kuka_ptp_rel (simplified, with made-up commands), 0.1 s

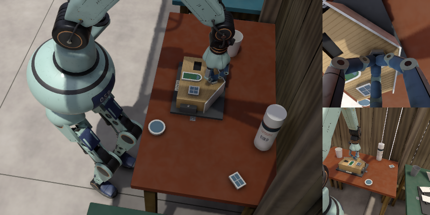R joints -25 26 109 -5 38 69, 404 200 893, 0 1 -100, 77 -64 -1, 0, tips 0 -9 142, 6 3 142, -6 3 142. Torso joints 259. Base. Camera 671 -666 1968, -28 50 -82, 87 49 0

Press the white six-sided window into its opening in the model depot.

PTP_REL {A1 -0.09, A2 -0.79, A3 0.05, A4 0.02, A5 0.70, A6 0.03}
GRIP(36.8)
SET_thumb({thumb_x 0.0, thumb_y -4.3, thumb_z 0.1})
SET_index({index_x 4.2, index_y 2.0, index_z 0.0})
SET_middle({middle_x -3.4, middle_y 2.0, middle_z 0.1})
